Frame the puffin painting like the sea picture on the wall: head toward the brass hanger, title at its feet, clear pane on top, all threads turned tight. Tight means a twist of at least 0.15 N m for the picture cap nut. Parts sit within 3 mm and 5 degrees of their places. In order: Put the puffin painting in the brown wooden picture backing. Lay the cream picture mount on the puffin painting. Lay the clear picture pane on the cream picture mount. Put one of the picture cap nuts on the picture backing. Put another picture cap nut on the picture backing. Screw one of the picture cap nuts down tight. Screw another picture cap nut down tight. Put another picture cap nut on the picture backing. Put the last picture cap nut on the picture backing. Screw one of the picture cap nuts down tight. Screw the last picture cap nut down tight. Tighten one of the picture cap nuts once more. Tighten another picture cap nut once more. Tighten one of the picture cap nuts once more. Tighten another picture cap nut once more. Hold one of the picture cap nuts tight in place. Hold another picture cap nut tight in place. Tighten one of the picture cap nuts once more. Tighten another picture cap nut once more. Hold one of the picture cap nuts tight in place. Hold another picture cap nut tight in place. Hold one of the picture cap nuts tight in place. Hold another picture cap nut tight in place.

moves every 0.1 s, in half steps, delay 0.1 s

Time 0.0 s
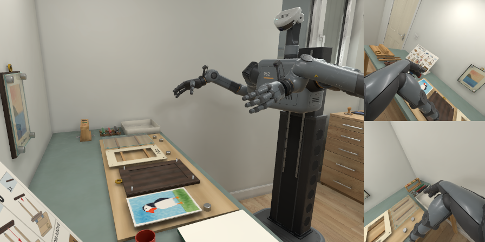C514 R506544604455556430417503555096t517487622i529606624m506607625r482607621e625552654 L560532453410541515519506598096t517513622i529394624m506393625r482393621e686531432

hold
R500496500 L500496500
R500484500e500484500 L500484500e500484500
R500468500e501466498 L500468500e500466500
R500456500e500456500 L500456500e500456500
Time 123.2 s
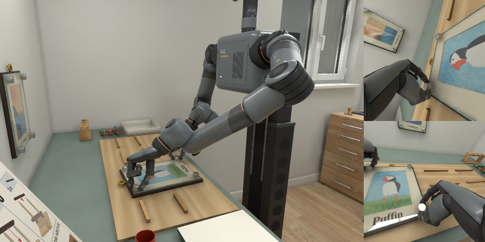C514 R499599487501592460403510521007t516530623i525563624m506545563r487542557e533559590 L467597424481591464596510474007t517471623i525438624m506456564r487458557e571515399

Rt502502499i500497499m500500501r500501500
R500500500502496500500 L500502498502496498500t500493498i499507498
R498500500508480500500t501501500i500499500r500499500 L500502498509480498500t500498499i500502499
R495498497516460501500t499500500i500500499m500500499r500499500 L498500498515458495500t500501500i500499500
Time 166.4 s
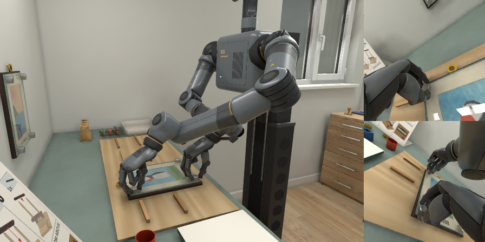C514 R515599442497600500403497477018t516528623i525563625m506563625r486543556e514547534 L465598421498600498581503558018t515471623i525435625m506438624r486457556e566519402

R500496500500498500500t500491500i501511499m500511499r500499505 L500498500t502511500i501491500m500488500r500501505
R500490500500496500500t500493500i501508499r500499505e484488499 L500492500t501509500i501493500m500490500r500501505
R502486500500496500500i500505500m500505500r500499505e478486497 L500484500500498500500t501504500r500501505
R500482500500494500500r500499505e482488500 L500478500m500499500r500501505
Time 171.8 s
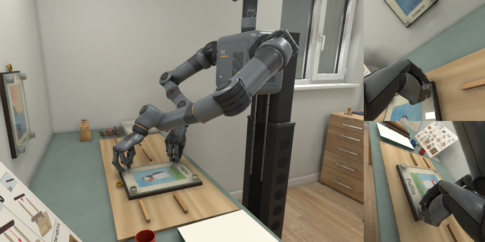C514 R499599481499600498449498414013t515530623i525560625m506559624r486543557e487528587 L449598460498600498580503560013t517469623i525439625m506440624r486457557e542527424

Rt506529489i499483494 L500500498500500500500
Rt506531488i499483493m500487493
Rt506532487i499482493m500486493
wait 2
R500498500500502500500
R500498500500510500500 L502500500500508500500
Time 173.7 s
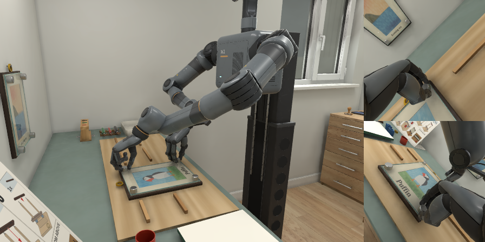C514 R499599481498600498425497433013t515530623i525560625m506559625r486543556e491536583 L449598460497600499598503519013t518469623i525439625m506440624r486457557e546521415

R500498498500524500500 L502500500500524498500t500470487i498520492m500511495
R500500500500516500500 L500500500500514498500
R500498500 L500500500
hold
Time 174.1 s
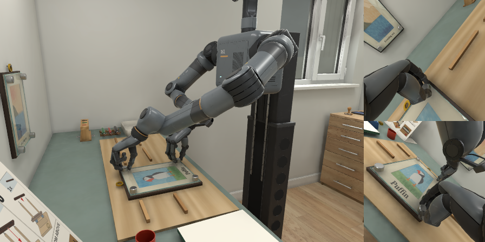C514 R499599481498600499415497447012t515530623i525561625m506557624r486543556e494540580 L449598460498600500600502502013t519469623i525438625m506440624r486457557e546518413

hold
Rt510532486i498481492
hold
R498496498 L500500500500502500500t498470487
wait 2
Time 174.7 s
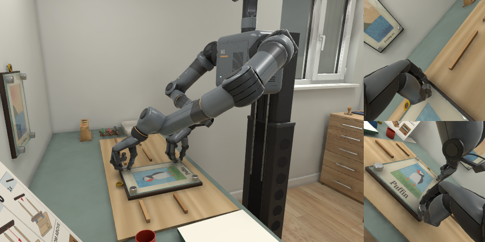C514 R499599481498600499415497448011t516530623i525561625m506555623r486543556e494540580 L449598460498600500600502501013t518469623i525439625m506440624r486457557e546518413

Ri498479491m500493496
Ri498477491m500498499
R500498500500502500500 L500500500502504500500
R500498500500514500500 L500500500502516500500
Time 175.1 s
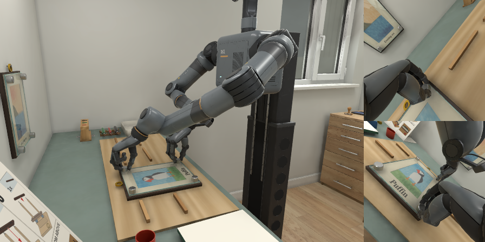C514 R499599481498600499415498448009t518531623i525563626m506551621r486543556e494540580 L449598460497600500600503501013t517469623i525439625m506439624r486457557e546518413

R498496498500526500500 L500500500500524500500
R498498498500520500500e507510485 L500500498500518500500
hold
Ri498475490m500499500
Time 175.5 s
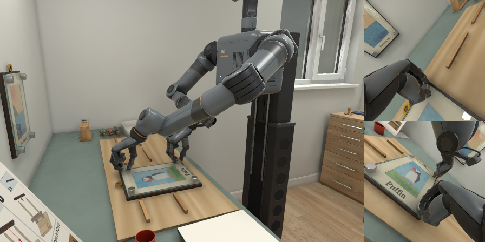C514 R499599480498600499409497459008t518532622i525563626m506550621r486543556e496542578 L449598460497600501599503489013t517468623i525439625m506439624r486457557e546516412

hold
Rt506530487i498475489m500502501
Rt505528488i498476490m500495496 L500500500
R500496500500498500500t504521492i498482493m500496497 Lt499478492i499515495m500510496
R500496500500492500500t502508498i499494499m500499500 L500500500500494500500t499492498i500505499m500504499
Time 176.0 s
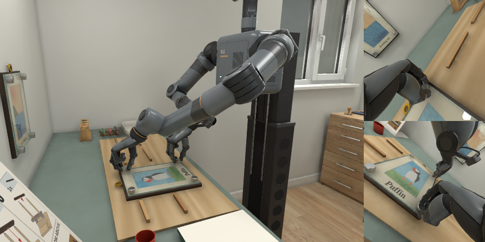C514 R499599481498600499409497459008t518532622i525563626m506549620r486543556e496542577 L449598460497600501599503489013t517468623i525439625m506438624r486457557e546516412

R498496500500486500500t500499500i500501500m500504503 L500500500500486500500t500501500i500499500m500499500e497502503
R500496500500484500500t500499500i500501500m500505503 L500500502500486500500t500501500
R500498500500486500500t500499499i500501499m500504501 L500500502500488500500t500501500i500499500m500498500
R500500500500490498500t500499499i500502499m500504500 L500500500500490500500t500501500i500498500m500498500
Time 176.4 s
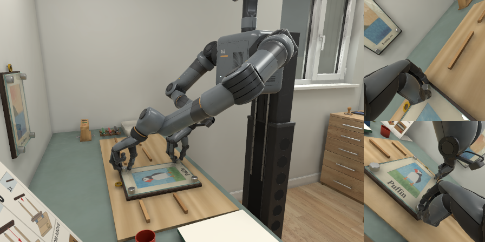C514 R499598480497600499413497451012t518530623i525566626m506550621r486543556e495540579 L449597460497600500600503497017t517471623i525437625m506437625r486457557e546517413

R502502500500494498500t500495500i500505499m500509501r500499502 L502500500500494500500t500505500i501493500m500495500r500501502
R502500500t500489501i501509500m500517503r500499505 Lt500511499i501488499m500490499r500501505
R500498500500498500500t499491501i501507500m500517503r500499505 L500498500t500511500i501491500m500492500r500501505
R500492500500498500500t499495501i500503500m500512502r500499505 L500490500500498500500i500496500r500501506
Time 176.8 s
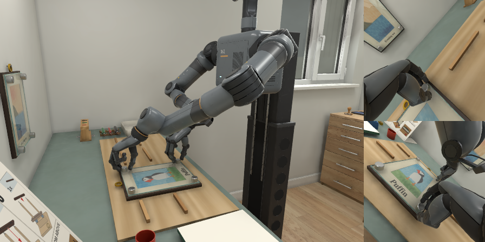C514 R499598480498600499415498447024t518525623i526571625m506560622r487542558e494539580 L449597460497600500600503502028t517475623i526431625m506431625r487458559e546518413

R500484502500496500500m500506501r500499505 L500484500500496500500t500501500m500499500r500501505
R500480502500494500500r500499504 L500480500500494500500t500498501r500501504
R501480496500490500500t500501500r500499503 L500478498500490500500
R508482481500480500500m500501500 L508482481500478500500t500498500r500500501
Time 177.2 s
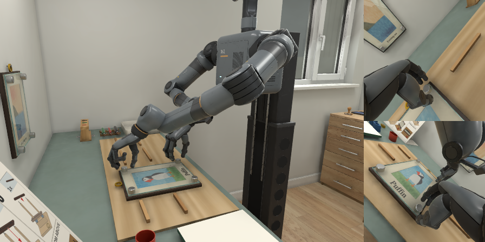C514 R499595481498600499417498444037t517520624i526574625m506572625r487541565e493538581 L449595460497600500600503505038t517481623i526427625m506427625r487460565e546517412

R516486465500470500500e480484479 L516488463500464500500
R523490450500460500500e476480468 L521490449500452500500
R525492440500454500500e476478462 L523492442498446500500
R525494440500452500500e476478458 L524494438498444500500
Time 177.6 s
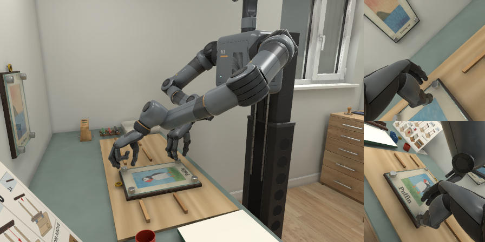C514 R502592473498600499431498427037t517520624i526574625m506573625r487540566e489534577 L452591453498600500595502530036t517479623i526427625m506427624r487460566e549518410

R525496440498452500500e479478456 L525498440500442500500
R525498440498452500500e482476453 L525500440500442500500
R528500439498450500500e483472447 L525502440498444500500
R528504439498450500500 L526504438498444500500
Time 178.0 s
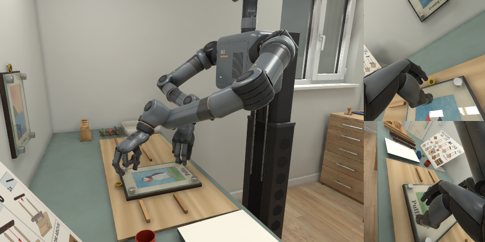C514 R507591460499600498462498407037t517520624i526574625m506573625r487540566e484529567 L458591439498600499573502568036t517479623i526427625m506427624r487460566e552520409

R525506440500454500500 L525506440498444500500
R521508449500460500500 L521508449498450500500e499508506
R517510459498466500500 L517510459500460500500
R510508472498476498500 L512506472500474500500
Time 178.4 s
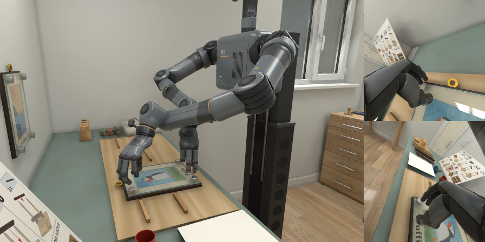C514 R513593447499600498497498400037t517520624i526574625m506573625r487540566e482523553 L463592426499600498539502592036t517479623i526427625m506427624r487460566e553523410

R508504483500486498500 L510504484498482500500
R506502491500492500500 L504502491498490500500
R501502494 L501502494500496500500
R500500498 L500502500500498500500
